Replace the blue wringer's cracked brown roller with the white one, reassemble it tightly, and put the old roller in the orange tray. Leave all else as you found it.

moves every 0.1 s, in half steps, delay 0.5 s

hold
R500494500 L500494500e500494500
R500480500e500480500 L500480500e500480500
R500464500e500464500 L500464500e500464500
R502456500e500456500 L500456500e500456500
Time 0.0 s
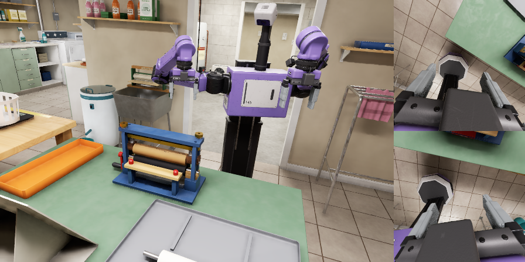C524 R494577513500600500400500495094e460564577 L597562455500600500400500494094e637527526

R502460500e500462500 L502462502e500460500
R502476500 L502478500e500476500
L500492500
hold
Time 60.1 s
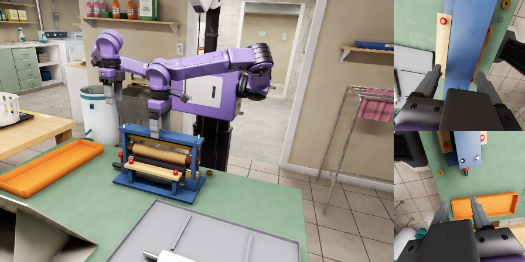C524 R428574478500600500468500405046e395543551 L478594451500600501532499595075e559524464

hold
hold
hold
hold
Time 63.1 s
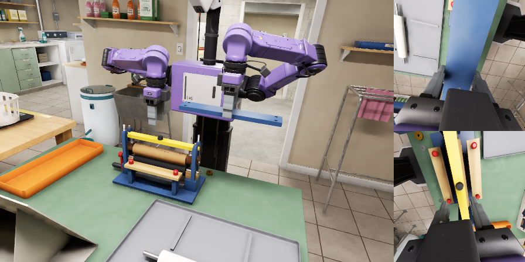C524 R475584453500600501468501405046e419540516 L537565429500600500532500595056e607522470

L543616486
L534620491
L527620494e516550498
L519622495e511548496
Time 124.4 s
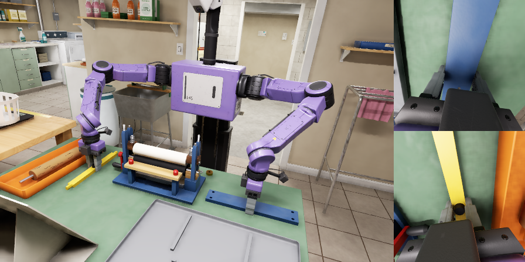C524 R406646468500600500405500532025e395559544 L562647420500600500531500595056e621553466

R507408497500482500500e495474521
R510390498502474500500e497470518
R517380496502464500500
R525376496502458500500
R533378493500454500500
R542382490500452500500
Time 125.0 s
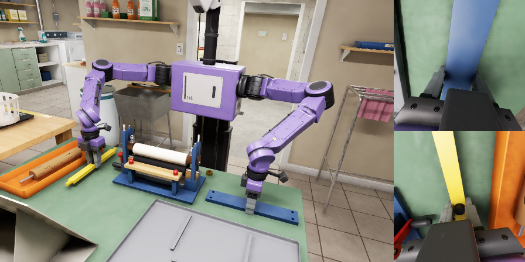C524 R406642467500600500404500530025e395557545 L562647420500600500531500595056e621553466

R552388488502448500500e515460484
R563392485502444500500e518464474
R573398485502442500500e523462467
R582406482500442500500e528460462
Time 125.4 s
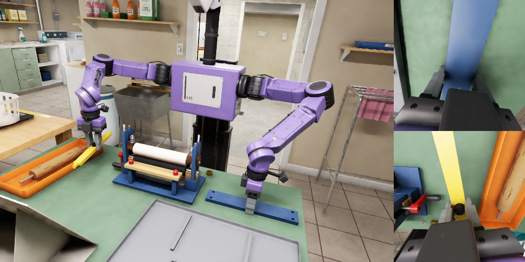C524 R409621467500600500400500509025e394551548 L562647420500600500531500595056e621553466

R592416480500442500500e533462456
R598426479500444500500e538464451
R607438478500444500500e543468446
R611450477500446500500e547472442
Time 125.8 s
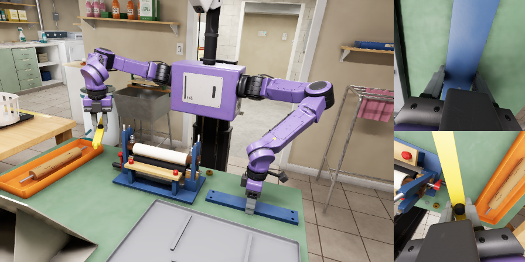C524 R419597464500600500404500472025e397544546 L562647420500600500531500595056e621553466

R615462475500448500500e552478439
R619476474500450500500e556484436
R621494474500454498500e559494434
R617512473500458498500e558506436
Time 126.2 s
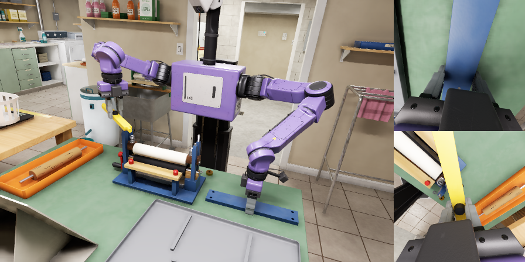C524 R436582460500600500420500439025e403536538 L562647420500600500531500595056e621553466

R603538477498464500500e549520443
R584560480498470500500e536532453
R552570490498480500500e517538466
R523568495
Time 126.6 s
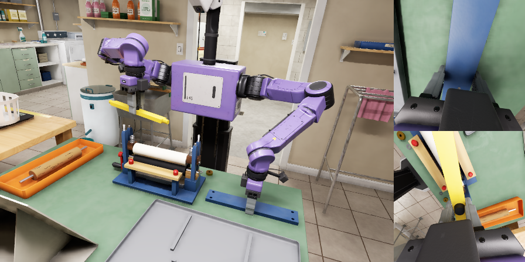C524 R458575456499600500445500416025e412532527 L562647420500600500531500595056e621553466

R502554498
R498540500500500498500
R498522500
hold
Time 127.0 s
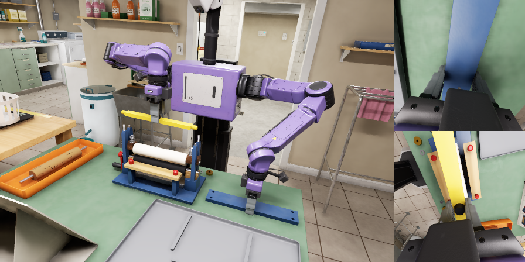C524 R476583451499600500465500406025e422534516 L562647420500600500531500595056e621553466

hold
hold
hold
R498502502
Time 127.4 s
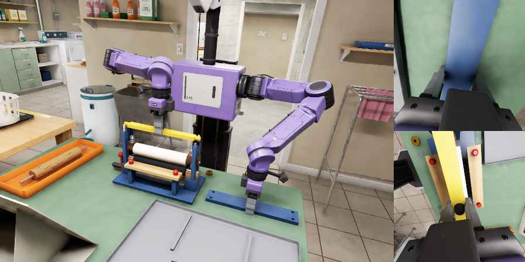C524 R478592451500600500468500405025e422540513 L562647420500600500531500595056e621553466

R498504502500498500500
R498508502
R498510500
R500512500
R500512500
R500512500
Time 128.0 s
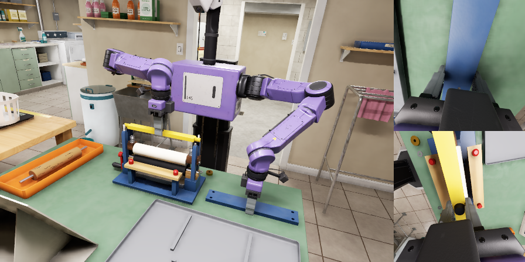C524 R478593451500600500468500405025e421540513 L562647420500600500531500595056e621553466

R500512500
R500512500
R500512500
R500512500e496516497
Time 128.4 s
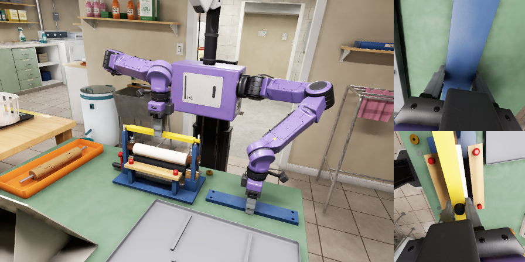C524 R477595451500600500469500405025e421541513 L562647420500600500531500595056e621553466

R500512500e496516497
R500514502e496510499
R500512500e498502502
R500512500e498506500
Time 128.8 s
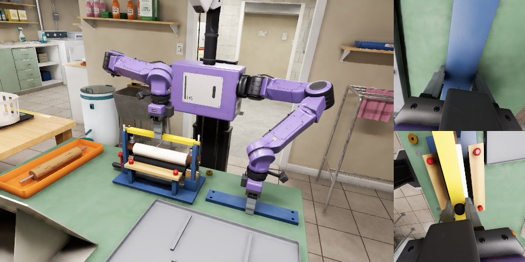C524 R477597451500600500469500405025e421542513 L562647420500600500531500595056e621553466

R500512500
hold
hold
R500502500500498500500
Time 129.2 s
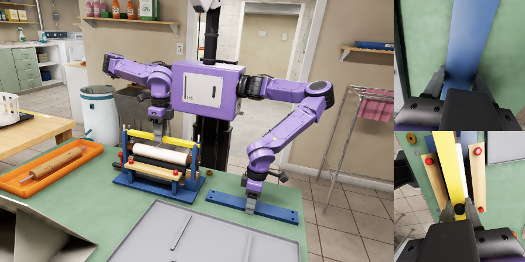C524 R477600451500600500468500405025e420544513 L562647420500600500531500595056e621553466

hold
hold
R500502500500500500521
hold
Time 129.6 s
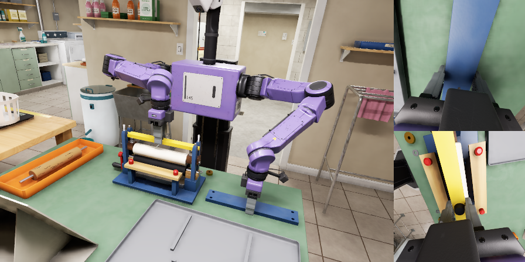C524 R477602451500600500468500405025e420545513 L562647420500600500531500595056e621553466

hold
hold
hold
hold
hold
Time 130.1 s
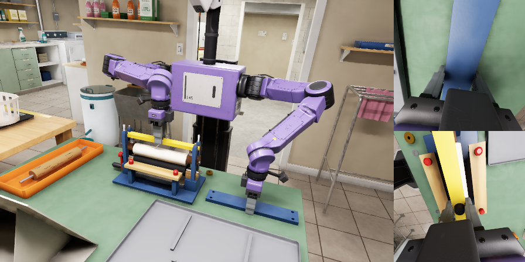C524 R477602451500600500468500405025e420545513 L562647420500600500531500595056e621553466

hold
R498476500 L498470500
R493454503 L498438500
R476432511 L496400499
R452426523500500500514e473470534 L495374505e521472523
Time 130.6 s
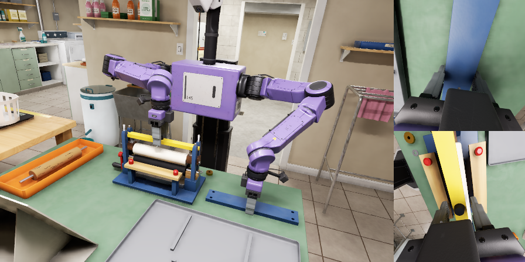C524 R477602451500600500468500405046e420545513 L562647420500600500532500595056e621553466

R424430533e456476550 L489362506e517470523
R407440536e448484559 L483360505e509466518
R397452539e445488566 L479364505
R395456539e447494569 L475364506
R394462542e451498569 L470366510
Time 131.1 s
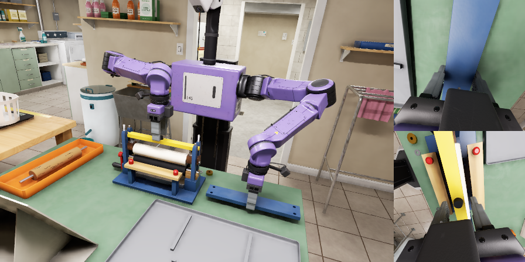C524 R476595451500600500468500405046e420541514 L562638420500600500531500595056e623550468

R394464544e455500570 L466366513
R394468542e461502569 L457368516
R397470541e466506566 L451372519
R414478533 L442376521
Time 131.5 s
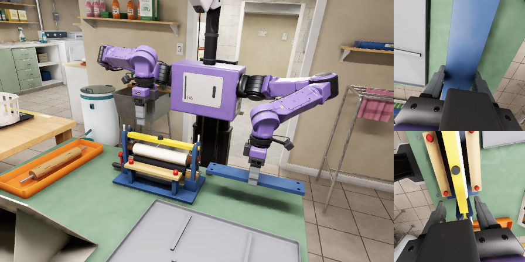C524 R461584457500600500468500405060e411538525 L560614421500600500531500595056e625544471

R436484525 L434382524
R465492515 L423388527
R485496508 L417398530
L408410534e423444502
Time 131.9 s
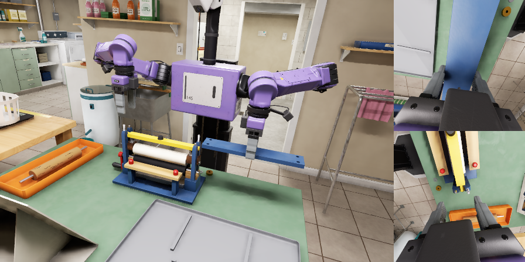C524 R442577465501600499468500405060e402538538 L554591423500600500531500595056e622534473

L399424539
L388440542500502500500
L382456543
L380476544
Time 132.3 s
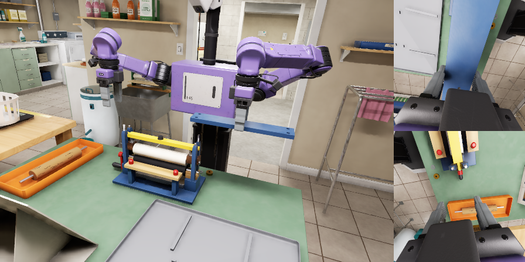C524 R429573470501600500468500405060e398539546 L543569427500600500531500595056e612522473

L378496544e405486500
L382516545e410498494
L384534543
L393554538
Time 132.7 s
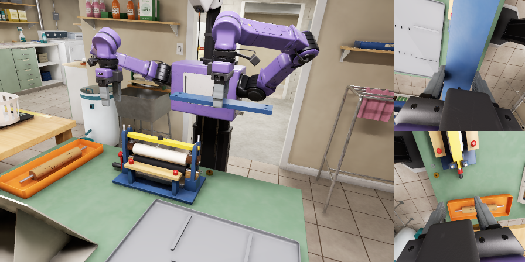C524 R429573470500600500468500405060e398539546 L525555434501600500531500595056e597512474

L403572536
L419590530
L436602525
L459602516e467536479
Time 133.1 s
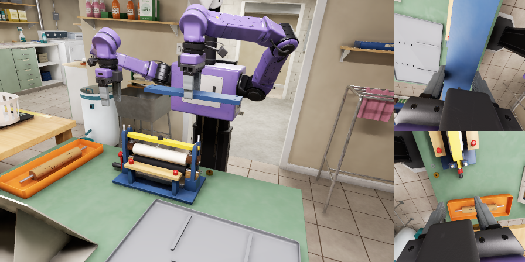C524 R428573470500600500468500405060e398539546 L502554442501600500532499595056e578508475

L478592509
L493568503
L502544500
L504520501
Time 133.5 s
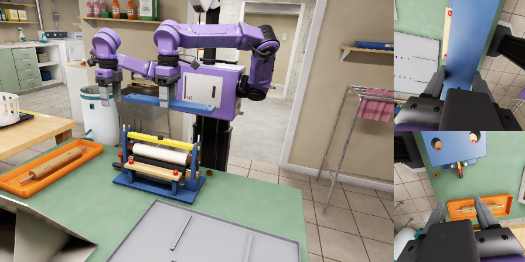C524 R428573470500600500468500405060e398539546 L483567449501600500532499595056e563511474

hold
hold
hold
hold
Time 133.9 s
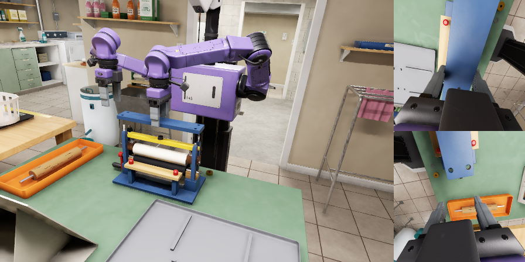C524 R428573470500600500468500405060e398539546 L477585451501600500532499595056e558517470

hold
R502498502
hold
hold
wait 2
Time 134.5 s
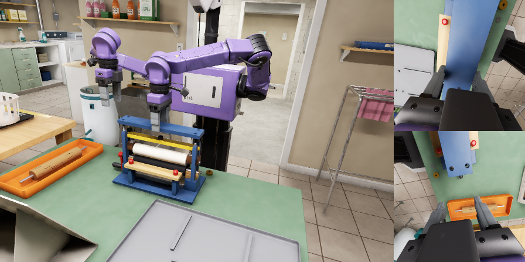C524 R428573470500600500468500405060e398539546 L477588451501600500532500595056e558518470

L502498502
L502502502
L502504502
L502506502
L502506502
L500508502
L500506502500502502500
L500506500
L502506500
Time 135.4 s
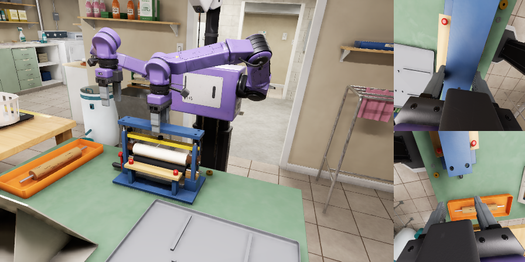C524 R428573470500600500468500405060e398539546 L478589451501600500532500595056e558518469

L500508500
L500508500
L500508500
L500506500
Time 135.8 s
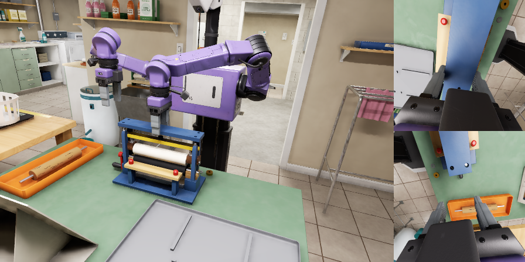C524 R428573470500600500468500405060e398539546 L477591451500600500532500595056e558518469

L500506500
L500506500
L500506500
hold
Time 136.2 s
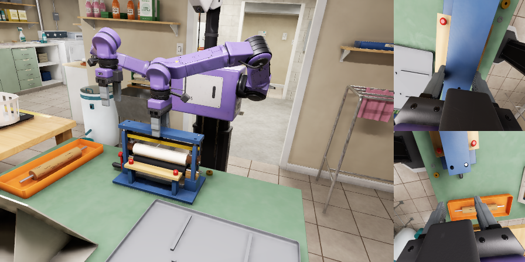C524 R428573470500600500468500405060e398539546 L478593451500600500532500595056e557519469

hold
hold
L500500500500502500519
hold
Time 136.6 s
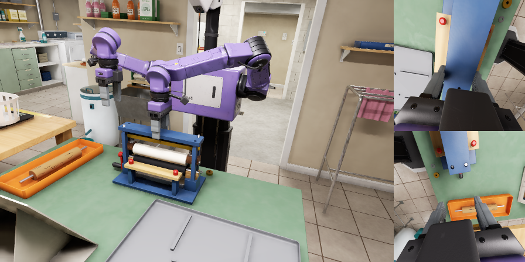C524 R429573471500600500468500405060e398539546 L478595451500600500532500595056e557520468

hold
hold
hold
hold
R518506517500500500474 L502472502
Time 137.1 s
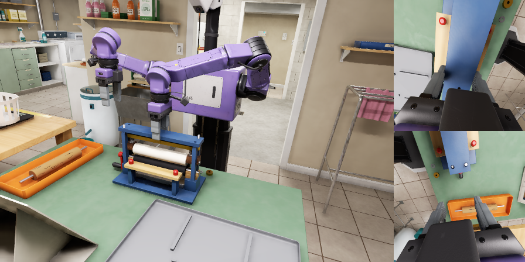C524 R429573471500600500468500405060e398539546 L478596451500600500532500595056e557520468

R537516534 L506444503
R559532553 L522420514e532468515
R569546565 L544420527500500500460e552462516
R571562565 L573444541e580460516
R568576561500500500500 L595478551e597466515
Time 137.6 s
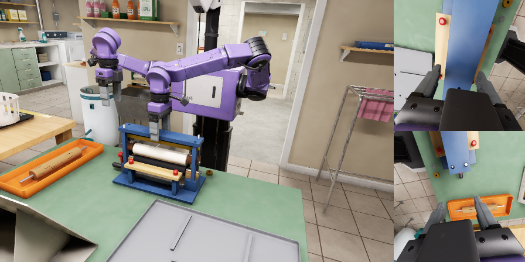C524 R429573471500600500468500405060e398539546 L477596451500600500533500595075e557520468

R559590552 L605518555
R550596546e489538504 L601548554
R541604539e490544498 L591574550502498498500
R534608531e493548493 L580590545
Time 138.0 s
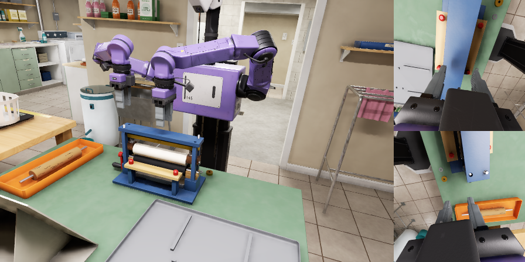C524 R437579479500600500468500405034e397540550 L481584453500600500533500594054e562515471

R527612524 L567602539
R521614519 L558610531
R514614512 L547616525e506530475
R509610509 L537618520e491536468
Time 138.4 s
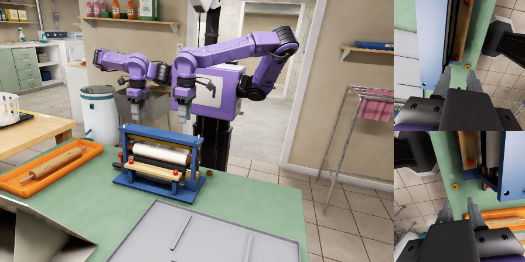C524 R450597490499600500468499405034e395545552 L501586464499600499533501595035e580510473

R505590505 L526622516e473540464
R502568502 L517618511e461540464
R500536500 L509600507e460536470
R500516500 L506574503e467530477
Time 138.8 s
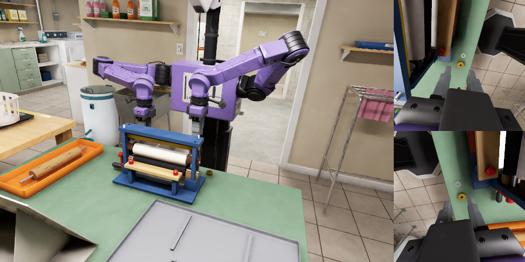C524 R455618494500600500468500405034e393554551 L513605470500600500532500595035e589513471

R500502500 L504542501
L502516500
hold
hold
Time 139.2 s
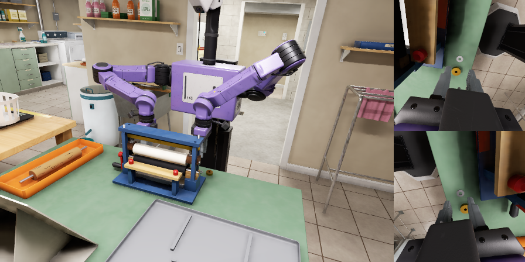C524 R456634495500600500468500405034e393561548 L518627473500600501532499595035e585520464

hold
hold
hold
R498500498
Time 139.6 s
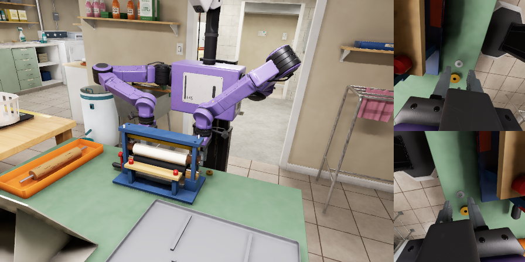C524 R456635495500600500468500405034e394562548 L518635473500600501532499595035e580524461

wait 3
R500518500 L500518500
R500536500 L500538500
R500550500 L500552498
R498548498e503528494 L500550498e476528486
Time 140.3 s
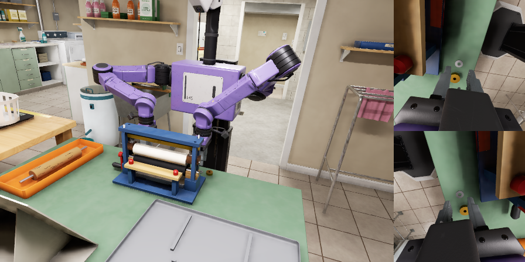C524 R455635495500600500468500405034e394562548 L518635473500600500532500595035e580524461

R500540498 L500540500e482524487
R500530500 L502530502e487518492
R500520500 L500518500e491510495
R500512502 L500512500e494508497
R500504500 L500506500498500500500e498504498
